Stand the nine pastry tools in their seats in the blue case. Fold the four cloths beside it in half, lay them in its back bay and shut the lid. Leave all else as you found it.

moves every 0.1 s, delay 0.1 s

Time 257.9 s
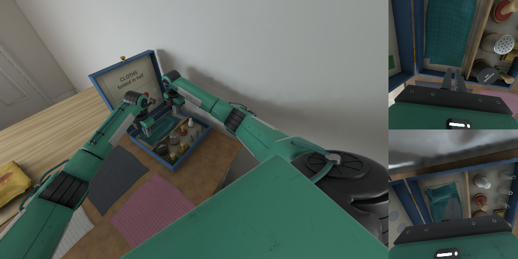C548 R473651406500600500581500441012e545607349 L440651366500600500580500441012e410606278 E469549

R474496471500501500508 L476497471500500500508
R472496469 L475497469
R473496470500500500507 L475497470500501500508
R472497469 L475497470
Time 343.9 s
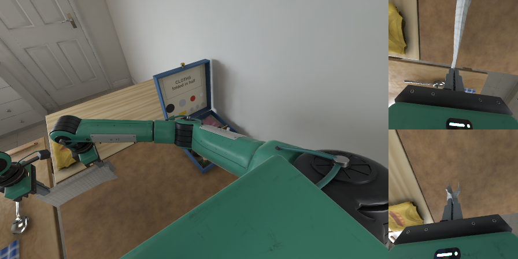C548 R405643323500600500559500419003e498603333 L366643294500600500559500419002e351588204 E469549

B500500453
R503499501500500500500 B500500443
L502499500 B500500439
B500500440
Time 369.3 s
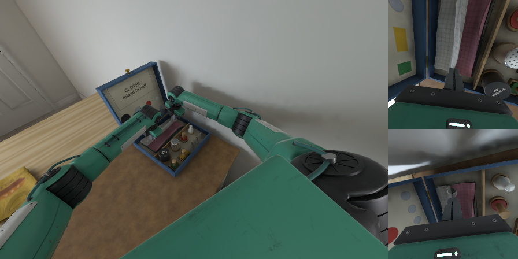C548 R470668413483597518578524442003e554610347 L442668374480597514577524441002e415601282 E469549

R508509493497500497500 L508509492498500496500
R509509492497500497500 L508509492498500497500
R509509492497500497500 L508509492497500497500e507502502
R508509493497500498500 L507509493497500497500e506501502
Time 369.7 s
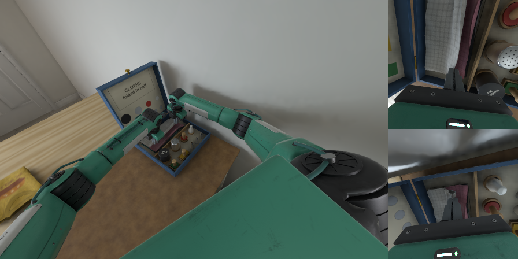C548 R474672410488598513579518441003e555611347 L446673372485598511578518440002e416604281 E469549

R507508494498500498500 L506507494498500497500
R506506494498500498500 L506506494
R504504495 L505505495499500498500
R503503496499500499500 L503503496
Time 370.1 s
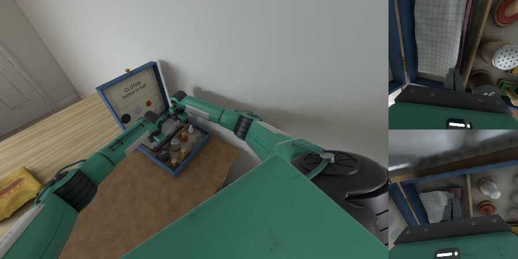C548 R477676408490599509579513440003e556612346 L449676369489599508579513440002e418606281 E469549

R502501497 L502501497
L501500497
R500499498
hold
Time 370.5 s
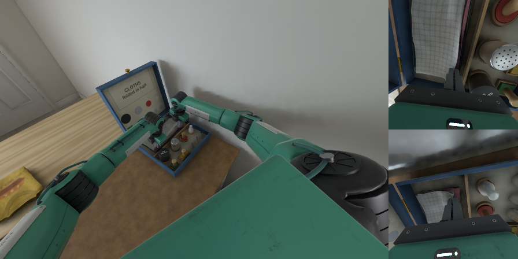C548 R478677408491599509579513440003e557613346 L449677369490599508579513440002e418606281 E469549

hold
R500498499499500500513 L500499499500500500513
hold
R499499499499500501500
R500499499
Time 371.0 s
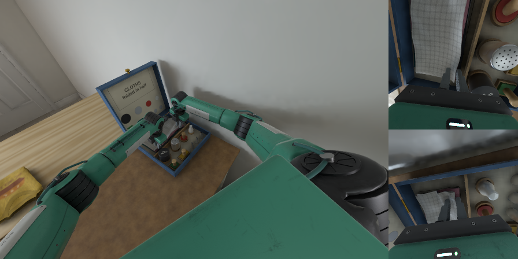C548 R478677408490599507579512440016e556612346 L449677369490599507579513440015e418606281 E469549

R502498498500500499500 L501498497500500499500
R503497496499500498500 L503497496499500498500
R503496496499500498500 L503497495499500498500
R503495496499500498500 L504496496499500498500
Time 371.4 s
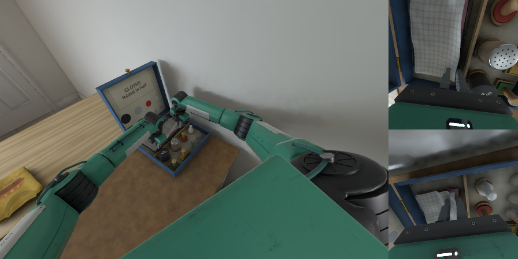C548 R479676407492599506579510440016e557612346 L450677368492599506579511440015e417606280 E469549

R504494496499500498500 L504494496498500498500
R504493495499500498500e498500499 L504492495
R504491496498500498500e497500499 L503491495499500498500
R503490496 L502490496499500498500
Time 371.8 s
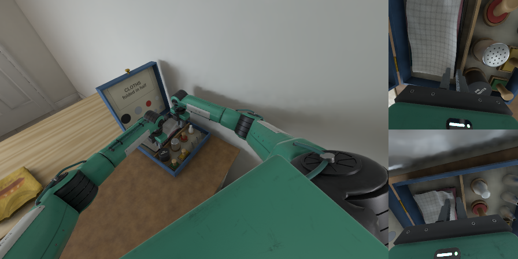C548 R480675406495600504579507440016e557612346 L452675367494600504579508439015e417606280 E469549

R501492498
L500497498
hold
hold
